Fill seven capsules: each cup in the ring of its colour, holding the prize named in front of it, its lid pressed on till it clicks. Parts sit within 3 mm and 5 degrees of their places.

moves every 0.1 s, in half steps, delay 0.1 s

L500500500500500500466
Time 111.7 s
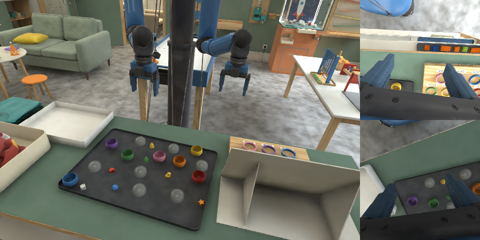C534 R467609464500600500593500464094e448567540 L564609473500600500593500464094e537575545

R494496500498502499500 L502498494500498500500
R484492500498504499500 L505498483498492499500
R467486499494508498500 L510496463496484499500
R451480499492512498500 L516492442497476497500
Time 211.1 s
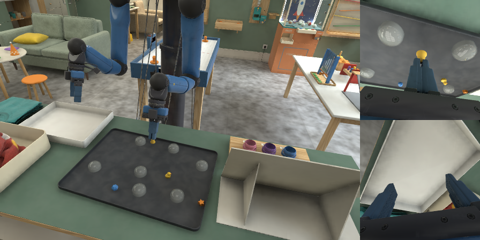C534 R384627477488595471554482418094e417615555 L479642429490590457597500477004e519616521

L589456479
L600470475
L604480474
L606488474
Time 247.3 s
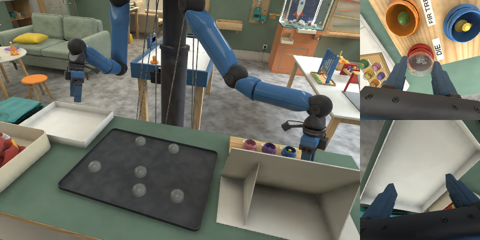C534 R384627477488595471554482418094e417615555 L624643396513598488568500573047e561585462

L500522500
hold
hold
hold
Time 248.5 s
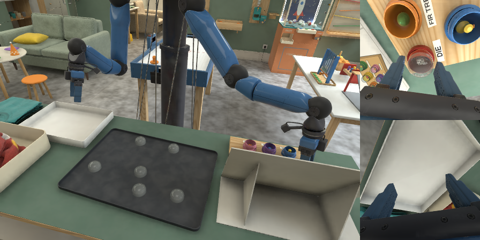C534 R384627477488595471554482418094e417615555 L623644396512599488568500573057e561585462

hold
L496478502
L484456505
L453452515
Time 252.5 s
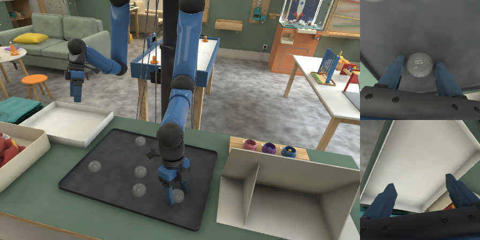C534 R384627477488595471554482418094e417615555 L505656368513599488568500573060e507596454

L500500500500500500475
hold
hold
hold
hold
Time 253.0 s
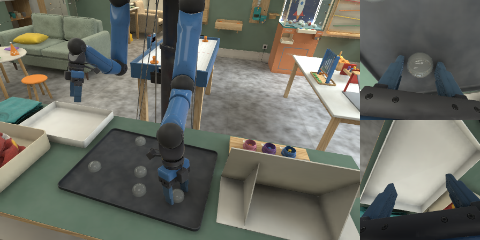C534 R384627477488595471554482418094e417615555 L505656368513598488568500573060e507596454

hold
hold
hold
L502476502
L504452504
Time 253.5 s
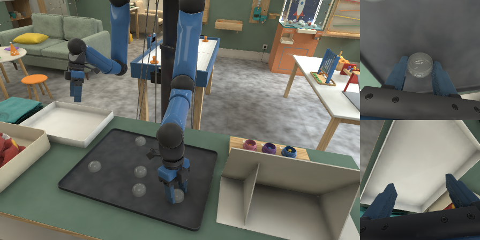C534 R384627477488595471554482418094e417615555 L505656368513598488568500573047e507596454

L515430511
L529418522
L546424535
L562438545
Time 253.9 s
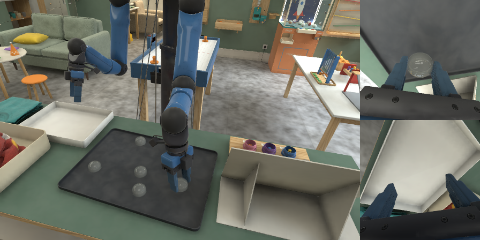C534 R384627477488595471554482418094e417615555 L508641370512598487568501573047e509597456

L577452552
L585466553
L589478551
L593488549
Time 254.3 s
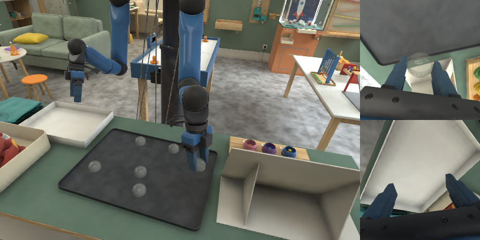C534 R384627477488595471554482418094e417615555 L524630381512598487568501573047e515602462

L596494545
L596498543
L598500537
L600500534
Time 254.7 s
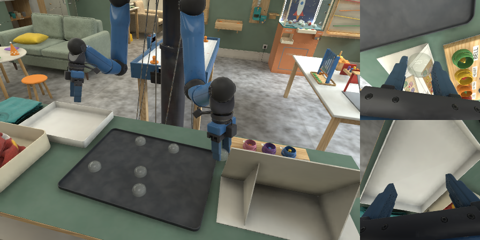C534 R384627477488595471554482418094e417615555 L544628391512599488568501573047e523605469

L601498528
L601500524
L603502520
L603502516
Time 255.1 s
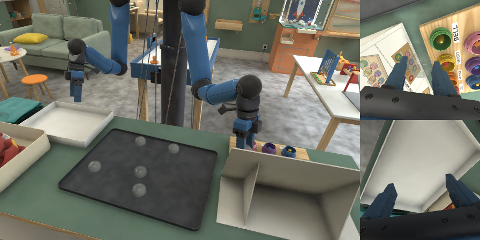C534 R384627477488595471554482418094e417615555 L566629398512599488568500573047e531605471

L602504512
L602506508
L600512506
L590518501
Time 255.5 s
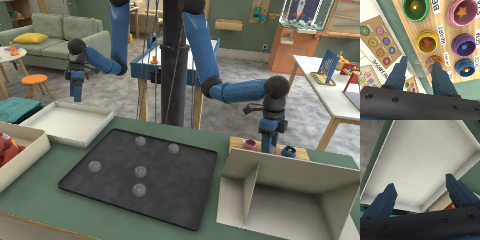C534 R384627477488595471554482418094e417615555 L589630400512599488568500573047e542601470

L564524500
L536524500
L514514499
hold
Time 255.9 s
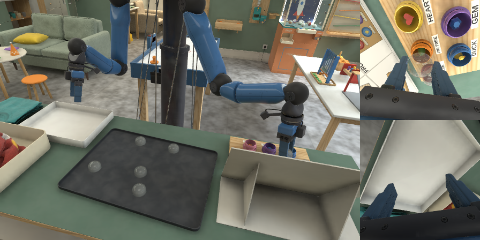C534 R384627477488595471554482418094e417615555 L604635401512599488568500573047e549598468

L500500500
hold
L500502500
L500514500
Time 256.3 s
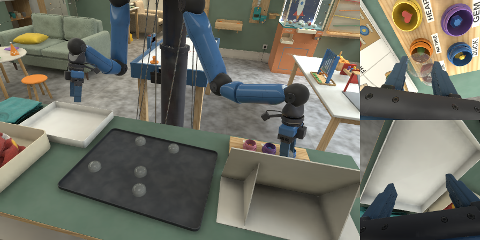C534 R384627477488595471554482418094e417615555 L604635401513598488568500573047e549597468

L500528500
L500532500
L500528500
L500524502
